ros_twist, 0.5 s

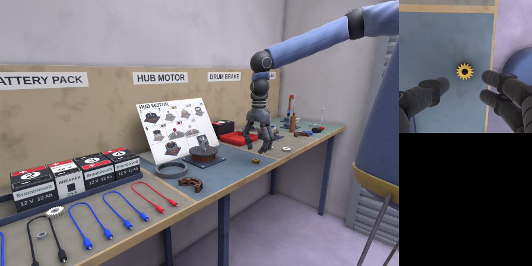R 697 3 79, 0 0 -100, -94 -35 0, 43, tips 0 -34 176, 15 32 178, -15 32 178. Base. Camera -87 535 386, 92 -31 -25, -32 -95 -2

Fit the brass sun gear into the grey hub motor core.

twist: {linear: {x: -0.001, y: -0.001, z: -0.005}, angular: {x: 0.00, y: 0.00, z: 0.00}}
gripper: {position: 0.043}
thumb: {thumb_x: 0.000, thumb_y: 0.000, thumb_z: 0.000}
index: {index_x: 0.000, index_y: 0.000, index_z: 0.000}
middle: {middle_x: 0.000, middle_y: 0.000, middle_z: 0.000}
cmd_vel: {linear: {x: 0.000, y: 0.000}, angular: {z: 0.000}}
